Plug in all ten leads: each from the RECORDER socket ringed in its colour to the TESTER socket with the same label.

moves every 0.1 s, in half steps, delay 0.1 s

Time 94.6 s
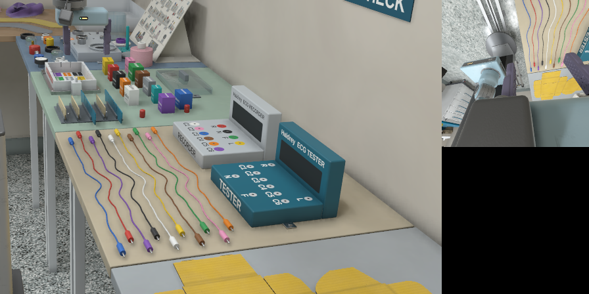C522 R427589592500600500594500534072e401532515

hold
B503500500
B511500500
B522500500
B534501499
B544501499
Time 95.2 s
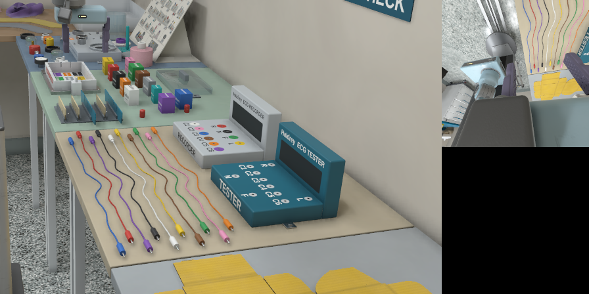C522 R424589600500600500594500534072e398532523

B552501499
B557501499
B561501499
B564501499
B564501499
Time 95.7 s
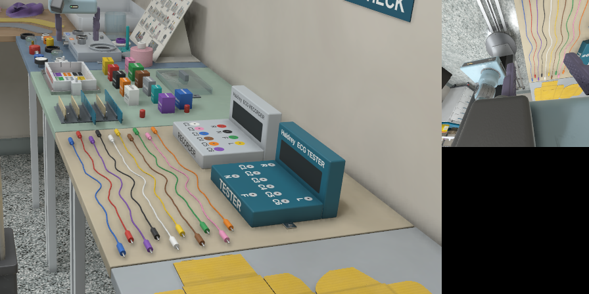C522 R413589629500600500594500533072e387532552

B563502499
B559502499
B553501499
B544500500
B535501500
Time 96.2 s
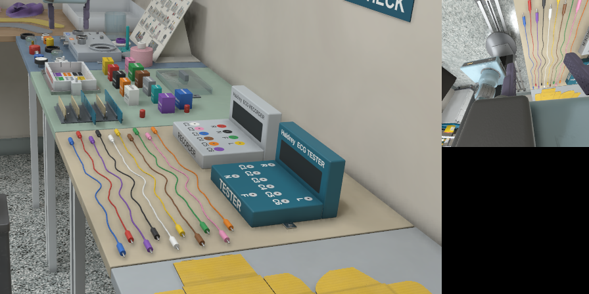C522 R402589657500600500594500533072e376532580

B525501500
B515500499
hold
hold
hold
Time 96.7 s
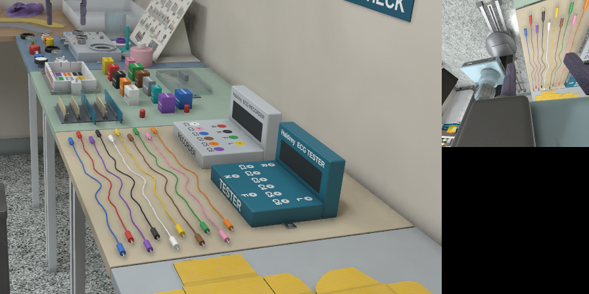C522 R400589664500600500594500533072e373532587

hold
hold
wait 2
R500508500e500508500
R500524500e500524500
R500540500e500538500
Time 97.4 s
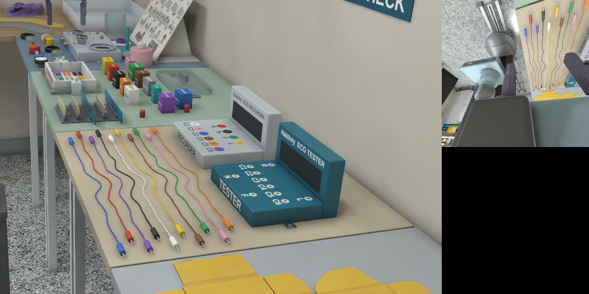C522 R400590664500600500594500533072e373534587

R500548500e500544500
R500548500e500542500
R500542500e500542500
R500526500e500536500
hold
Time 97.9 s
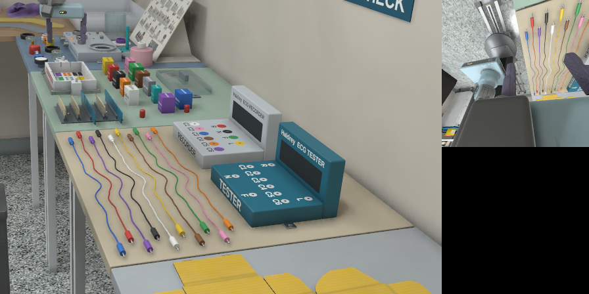C522 R400602664500600500594500533072e373545587

R500502500
hold
hold
hold
R521502501500506503460
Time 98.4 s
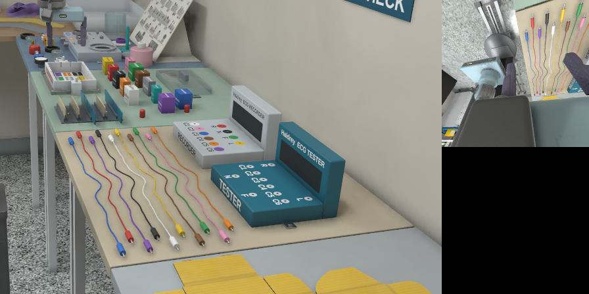C522 R400603664500600500594500533072e373546587

R542502503497514506460
R561506504494524511460
R565508505494530514460
R559510505494534517468
R544510504494536517500
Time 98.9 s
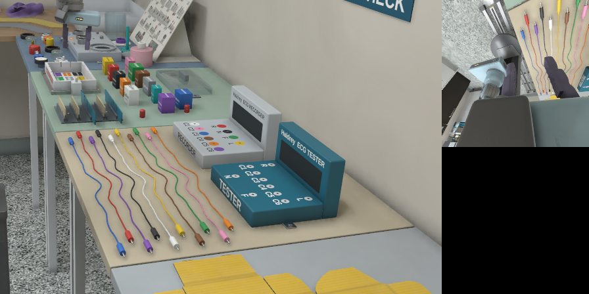C522 R413604665491600497599510514030e382550594

R537510503494536514500
R535510504494536514500
R534510503494534517500
R535510504494534517500
R535512504494536517500
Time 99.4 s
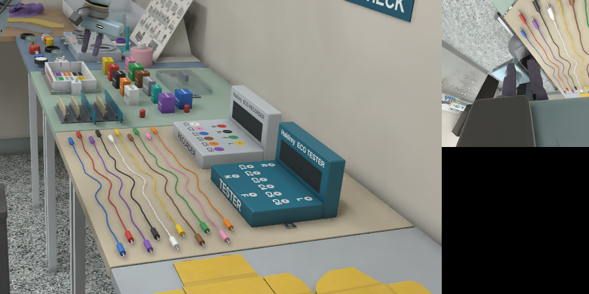C522 R423607666475597498595524481019e390555600

R533512504493536516500
R535514504494534517500
R535514504494534517500
R535514504493536516500
R531516506494536514500
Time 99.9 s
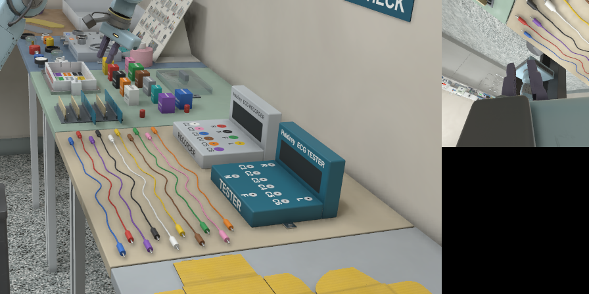C522 R432610667460592503578536449019e399561604

R534518506496534516500
R534516506494534517500
R533518507494534517500
R531520506494534517500
R531520506493536516500
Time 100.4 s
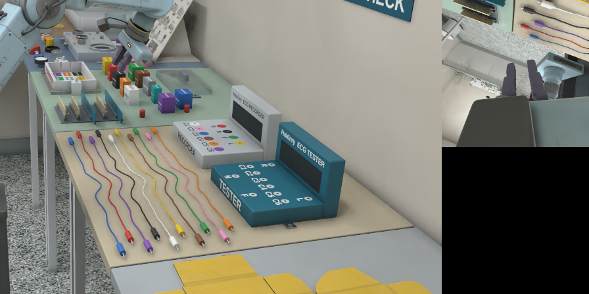C522 R441615668449585513552542426019e407567607

R531522506494536514500
R530522507496534516500
R533524507494536517500
R533524507494536517500
R528522506494534514500
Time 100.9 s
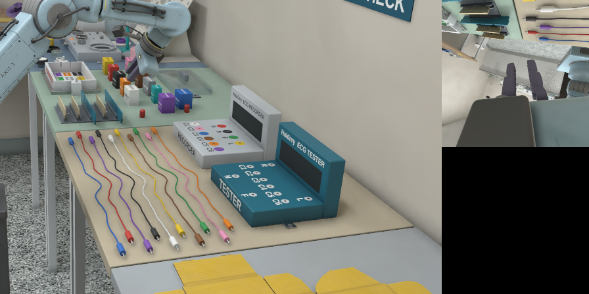C522 R450621670444578527517543411019e413573608

R528526506493534516500
R527526507494534517500
R530528507494536517500
R527528507494536514500
R525530506494534514500
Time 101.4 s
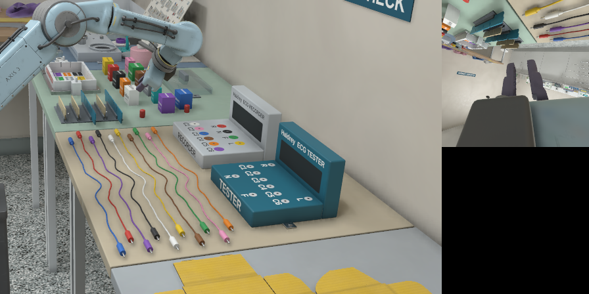C522 R458628672444571541481537409019e417577610

R524530507496534516500
R524530507494536517500
R524532507493536516500
R524534507493536516500
R521534507496534516500
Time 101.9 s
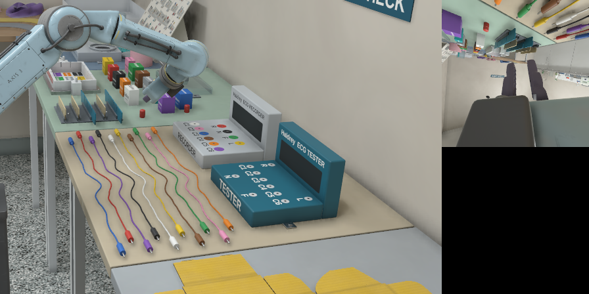C522 R464636673449566555447527419019e419580612

R518534507496534516500
R518536507493536516500
R517536508493534516500
R516536507494534514500
R514538508496536516500
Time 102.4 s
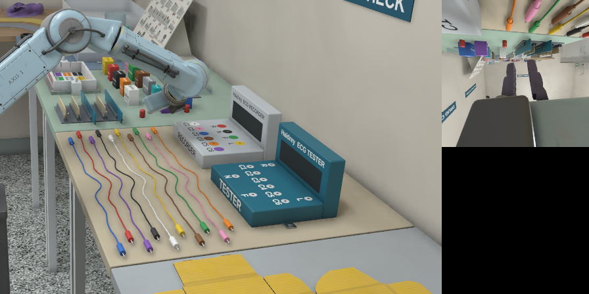C522 R469646675460563567421513440019e418583616

R511538508494534517500
R510540507494530514500
R506536508496524510500
R503528508497514506500
R501520507499506501500
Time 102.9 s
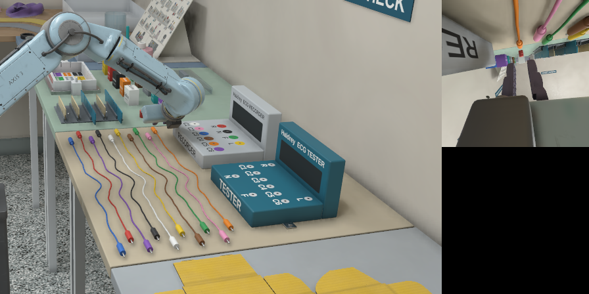C522 R472656678471561573407500463019e417586620

hold
hold
hold
hold
hold
R487512516500502500500
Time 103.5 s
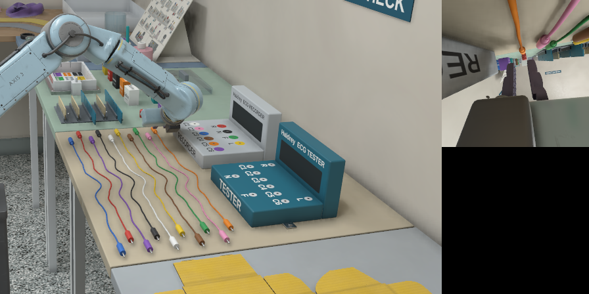C522 R472658678472562574407500464019e417587620

R477526531
R479530535
R489522525
R492514517
R497506508
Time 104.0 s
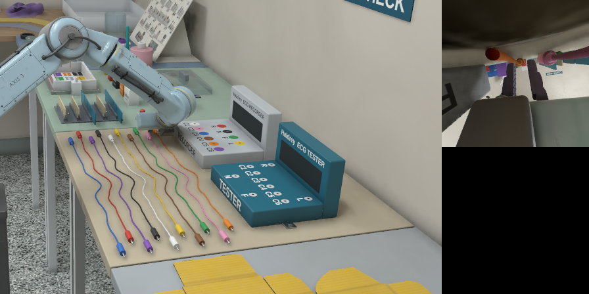C522 R467663685473562574406500465019e415590625

R500502503
hold
R500500500500500500481
hold
hold
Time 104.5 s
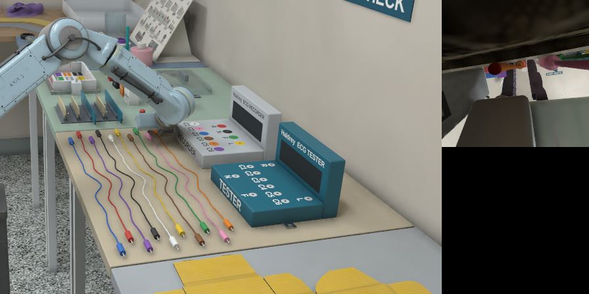C522 R468664686473562574406500465012e415590625

hold
hold
hold
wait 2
R501478499499496496500
R504454496496492490500
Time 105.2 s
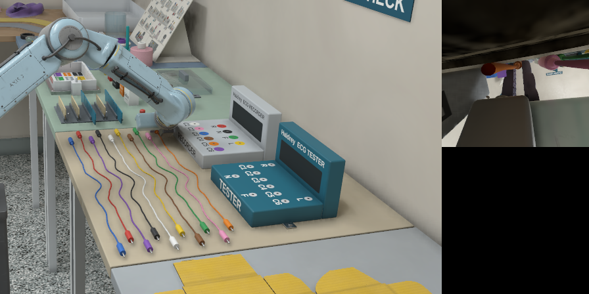C522 R468662686473562573407501464011e415589625

R511434489491486480500
R518430484489482475500
R523434483487480473500
R521450482487478473500
R524462482487478473500
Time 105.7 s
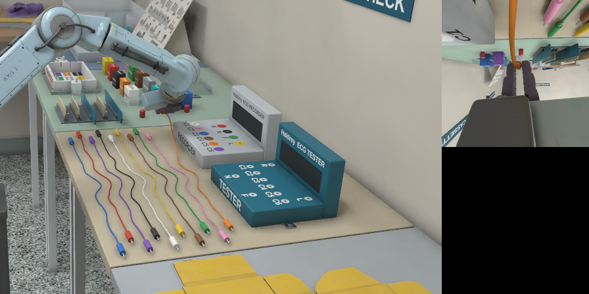C522 R472646682476575562416516449011e412583621

R524464479489478472500
R524466479489480472500
R524468479487480473500
R525472477487480473500
R527474476487478473500
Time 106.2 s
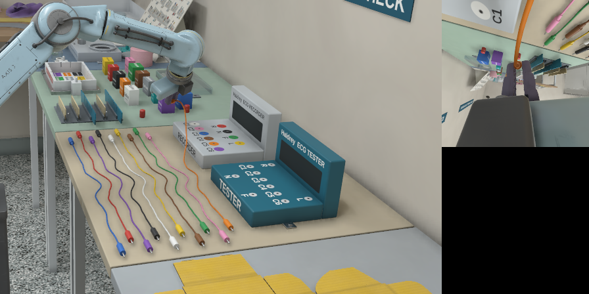C522 R479637676486586549434529431011e412580619

R528476474487478473500
R530480473489480472500
R528482472489480472500
R528484472486480472500
R530486473486480472500
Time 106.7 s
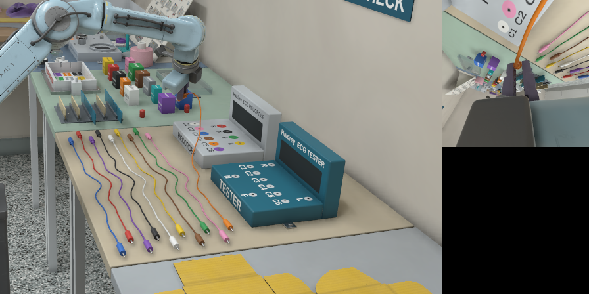C522 R486632669499592538455534417011e411579618

R528488472489478472500
R530492470489478472500
R528496472487480473500
R528498472487480473500
R527498470489480472500
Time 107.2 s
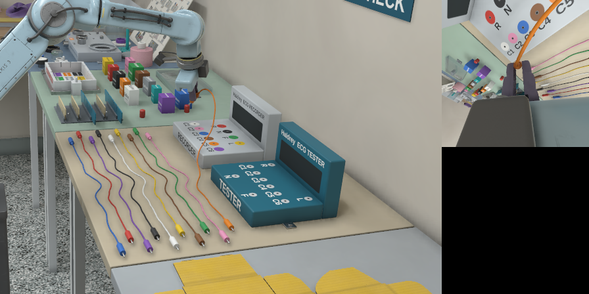C522 R494629661518594528484531406011e409575616

R528502469489480472500
R528504472487480473500
R527508473487480473500
R525512472487478473500
R524518473489480472500
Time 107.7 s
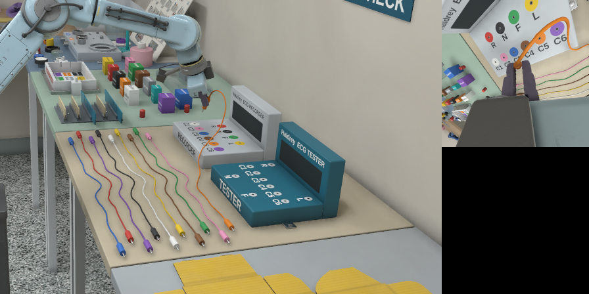C522 R502631653537590523510520403011e406572614

R524522473489480472500
R518528479487480470500
R515536482487480473500
R508542489489482477500
R507542490491486480500
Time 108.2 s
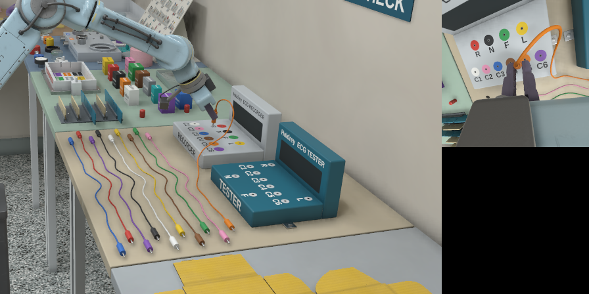C522 R506638647553582522530506405011e405570613

R501532496496492487500
R501520499
R500510500
R500504500500500500500
hold
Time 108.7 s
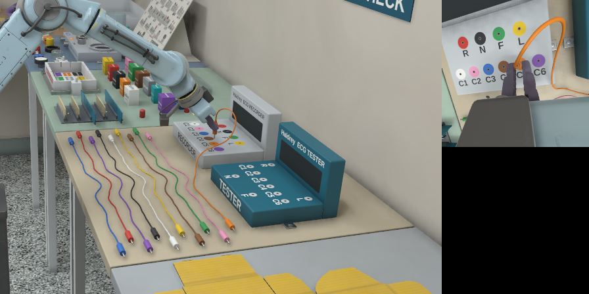C522 R507645647558578522535500406011e406570612

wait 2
R500510500
R499518499
R500518500
R500512500
R500514500
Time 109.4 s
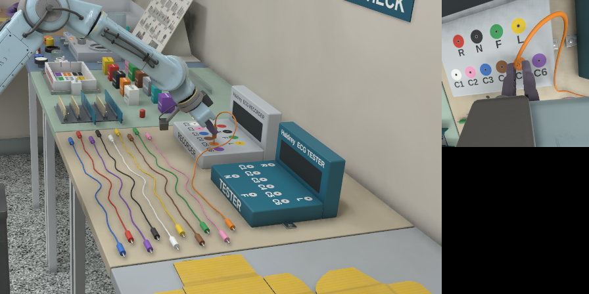C522 R507648646558578522535500406011e407571612

R500518500
R500520500
R500524500
R500526500
R500532500
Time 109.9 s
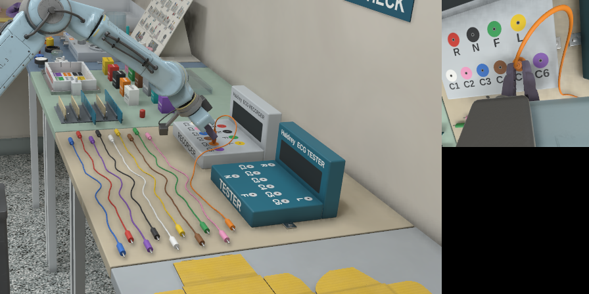C522 R507651646559577523535500406011e409572612

R500528500
R500522500
R500512500
R500502500e494506509
R500500500
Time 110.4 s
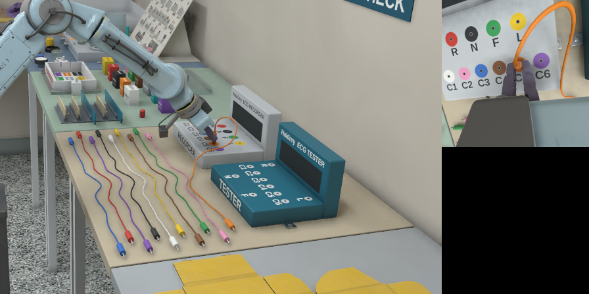C522 R507652646559578522535500406011e408572613

hold
hold
R500500500499500501510
R500500500500500500508
hold
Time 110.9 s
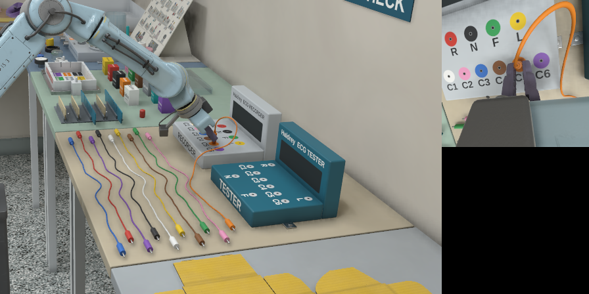C522 R507652647558578522535500406019e408573613

hold
hold
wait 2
R487482493494496503500
R477466483489490506500
R473452462482484507500
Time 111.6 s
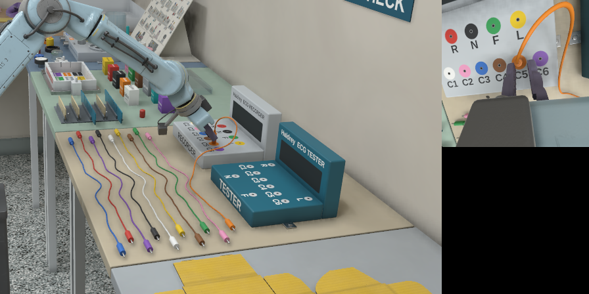C522 R504648645556580521539497408019e406570612

R477454444475480509500
R486464438473478510500
R494478441473476510500
R501486442473476510500
R503488441472478511500
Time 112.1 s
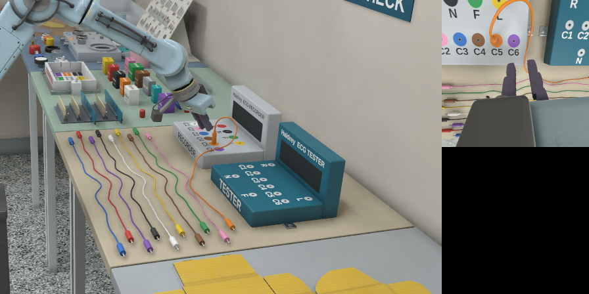C522 R501639629545589511558481421019e404564604

R504492439473478513500
R505496438475478511500
R507496436473476510500
R505498441473476510500
R507498439473478510500
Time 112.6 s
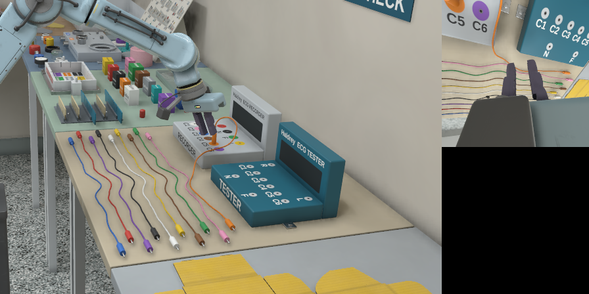C522 R502638613534594497576470442019e408564599

R508500438473478510500
R508504438472478511500
R508504438472478511500
R510504439473478510500
R510506439473476510500
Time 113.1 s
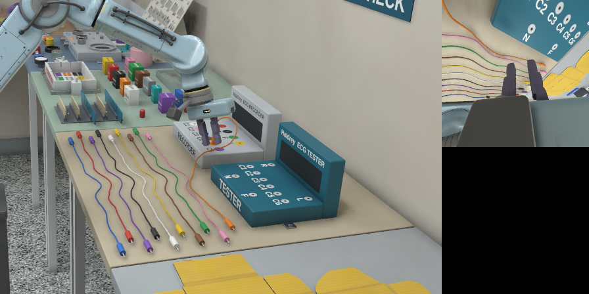C522 R504638596527594479588467467019e413566597

R508508438473476510500
R510510439473478510500
R511512438472478511500
R511514441473478510500
R511514441473476510500
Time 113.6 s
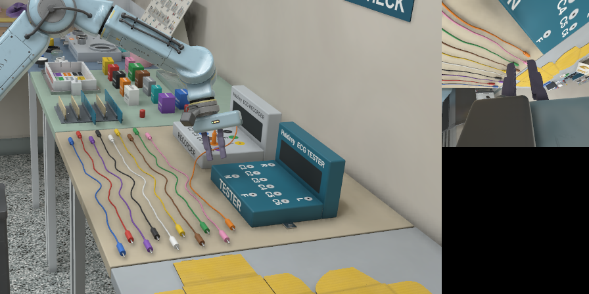C522 R507641579524589462596472495019e417568595

R511516441473476510500
R511522443472478511500
R510524445472478509500
R511530449473476510500
R510534453473478510500
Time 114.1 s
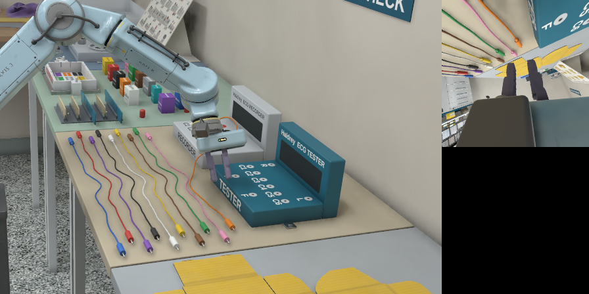C522 R510647564526580446596484522019e422572596

R511536460477480509500
R508536472482484507500
R506528480489490503500
R504520490494496500500
R501506496
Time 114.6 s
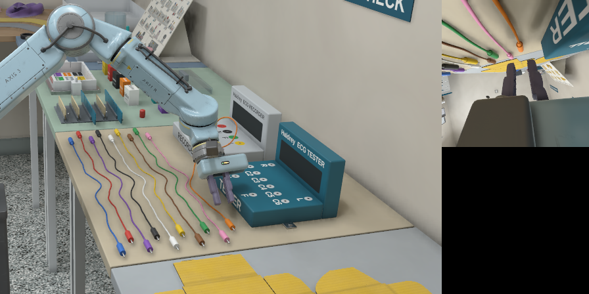C522 R512655557529573438593493536019e426578599

hold
hold
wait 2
R507518493
R513536484
R515538479500502503500
